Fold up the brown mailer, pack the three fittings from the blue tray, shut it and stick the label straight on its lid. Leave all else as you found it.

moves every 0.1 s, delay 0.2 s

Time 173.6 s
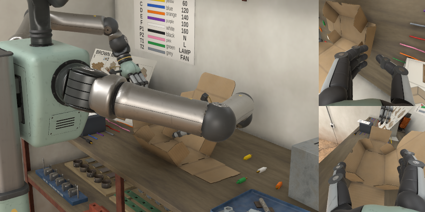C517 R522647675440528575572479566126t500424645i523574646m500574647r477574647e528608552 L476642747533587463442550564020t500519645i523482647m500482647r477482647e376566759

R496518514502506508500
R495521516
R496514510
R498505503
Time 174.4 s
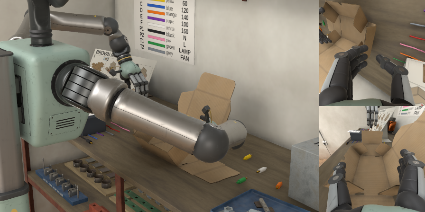C517 R521654681445518581581487558126t500424645i523574646m500574647r477574647e525617553 L476642747533587463442550565020t500519645i523482647m500482647r477482647e376566759

L499499499
R499499499 L498498499
hold
hold
R499499499
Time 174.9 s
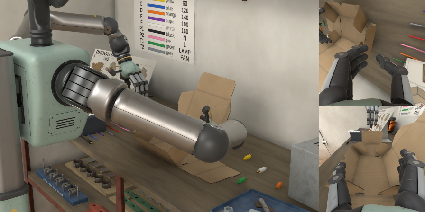C517 R521654681445518581581487558126t500424645i523574646m500574647r477574647e525617553 L476642747533587463442550564020t500519645i523482647m500482647r477482647e376566759

Lt500499501i500497500m500497500r500502500
Lt500497500i500494500m500494500r500509497
Li500493501m500493501
Lt500498500i500493501m500493501r500509497
Li500493501m500493501r500508496
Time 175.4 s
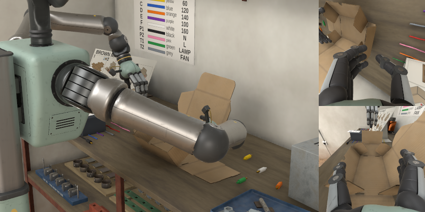C517 R521654681445518581581487558126t500424645i523574646m500574647r477574647e525617553 L476642747533587463442550564023t500517645i523478647m500477647r477488645e376566759

Li500493500m500493500r500508496
Li500494500m500494500r500508496
Li500494500m500494500r500508496
Li500493500m500493500r500508496
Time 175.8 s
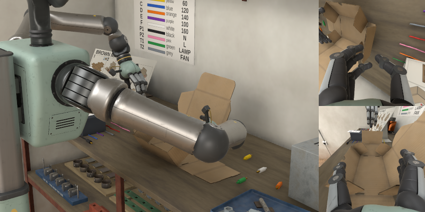C517 R521654681445518581581487558126t500424645i523574646m500574647r477574647e525617553 L476642747533587463442550564030t500517645i523470648m500469648r477498641e376566759

Li500493500m500493500r500508495
Li500494499m500494499r500507495
Li500494499m500494499r500507495
Li500494499m500494499r500507495
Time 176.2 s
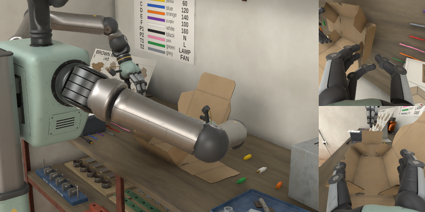C517 R521654681445518581581487558126t500424645i523574646m500574647r477574647e525617553 L476642747533587463442550564037t500516645i523462647m500462647r477507635e376566759

Rt500498499i500502499m500502499r500502499 Li500495500r500507495
Rt500487493i500514494m500514493r500515493 Lr500507494
Rt500483489i500518490m500518490r500518490 Lr500506494
Rt500486491i500518490m500518490r500518490 Lr500505495
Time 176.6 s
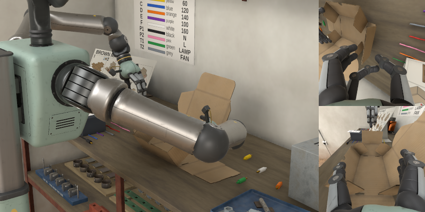C517 R521654681445518581581487558126t500422644i523578645m500578645r477578645e525617553 L476642747533587463442550564043t500516645i523457647m500457647r477515629e376566759

Ri500514490m500514490r500514490 Lr500503496
Lr500502496
hold
Rm500506494 Lr500501497
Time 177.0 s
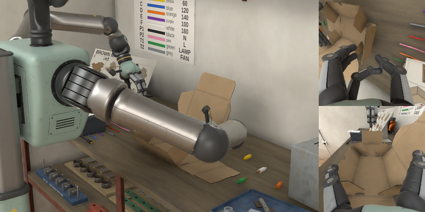C517 R521654681445518581581487558126t500409636i523596634m500597634r477596634e525617553 L476642747533587463442550564043t500516645i523456647m500456646r477520624e376566759

Rm500506495 Lr500501497
Lr500501497
Rm500505495 Lr500501497
Rm500503497 Lr500501497
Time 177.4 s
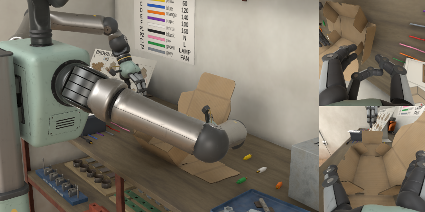C517 R521654681445518581581487558126t500407635i523599632m500599633r477599632e525617553 L476642747533587463442550564043t500516645i523456647m500456646r477521620e376566759

Lr500501497
Rm500504496 Lr500501497
R499501499 Lr500501497
R499504499 Lr500501497
R499506498 Lr500500497
R500507498 Lr500500497
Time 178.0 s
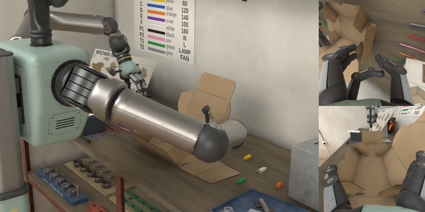C517 R521655681445518581581487558126t500407635i523599632m500598633r477599632e525617553 L476642747533587463442550564043t500516645i523456647m500456646r477522615e376566759

R500507498 Lr500500497
R500506498 Lr500500497
R500507498r500500501 Lr500500497
R500509498t500501500 Lr500500497
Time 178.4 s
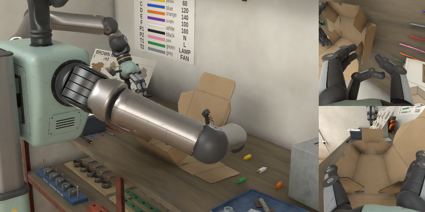C517 R521658681445518581581487558126t500407635i523599632m500598633r477600631e525618553 L476642747533587463442550564043t500516645i523456647m500456646r477523611e376566759

R499510498r500497503 Lr500500497
Rr500494505 Lr500500497
Lr500500497
Rr500497502 Lr500500497
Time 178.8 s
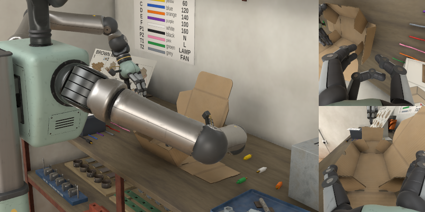C517 R521659681445518581581487558126t500408634i523599632m500598633r477602630e525619554 L475641747533587463442550564043t500516645i523456647m500456646r477523607e376566759

Lr500500497
R500506498t500511507i500482512m500487508r500483511 L500500500r500499494
R503504495501500500500t500522511i500471515m500471514r500474515 L498513503498499498500r500499494
R505502492502499498500t500524510i500470512m500471511 L494529506496499496500r500499495
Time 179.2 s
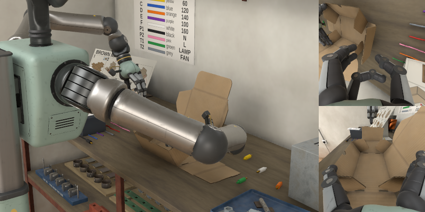C517 R521659681445518581581487558126t500408634i523598632m500598633r477600631e525618554 L475642747533587463442550564043t500516645i523456647m500456646r477523604e376566759

R504503493502499498500t500522506i500478505m500477504 L494538506494499494500
Rt500515503i500485502m500489500 L497539503493500492500
R500504499502500499500t500509501i500488500m500492499 L499539499492500491500
Rt500506500i500489500m500491500 L500538496491500491500
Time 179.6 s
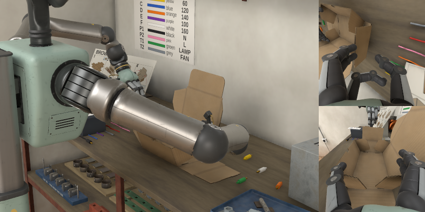C517 R523658678444518581580484558115t500432644i523565646m500564647r477577645e525617553 L474654749539581457445558560043t500516645i523456647m500456646r477522598e373576761

R499505499502500499500t500504500i500489500m500490500 L500527497494499494500e499516502
Ri500489500m500489500
R499505499502499498500t500503500i500494500m500490500
Rt500505499i500495500m500495500 L499499499500500500500
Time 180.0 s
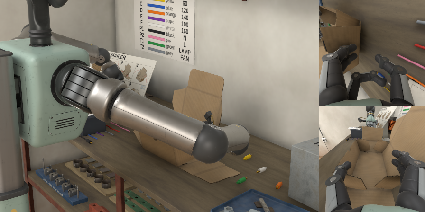C517 R523658679444518581579483558096t500440645i523552646m500554647r477576646e525618553 L475668748547572449451569553043t500516645i523456647m500456646r477522597e372583762

R499505499502500498500t500507499m500496500
R499505499502500497500t500507499
R499505498t500507500
Rt500499500i500498500m500498500r500496501
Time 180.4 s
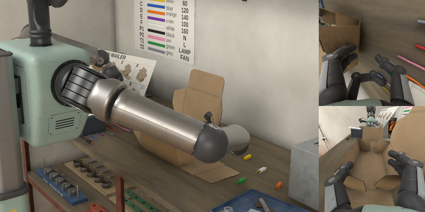C517 R523659679444518581579480559082t500447645i523546646m500546646r477575646e525618553 L475668748547572449451569553043t500516645i523456647m500456646r477522597e371583762

Rt500510501i500491500m500491500r500488504
Rt500523498i500484499m500484499r500480505
Rt500531495i500483498m500483498r500477504
Rt500526494r500480502
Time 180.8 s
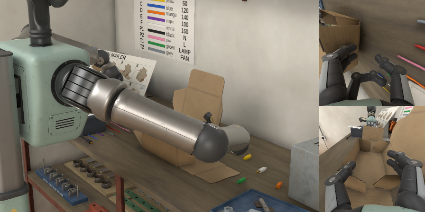C517 R524659679444518581578479559068t500454645i523541647m500541646r477569648e525617553 L474668748547572449451569553043t500516645i523456647m500456646r477522597e371583762

Rt500519494i500495499m500495499r500476497
Rt500504499i500502501m500502501
Rt500493502i500507501m500507501r500489497
Rt500485504i500510501m500510501
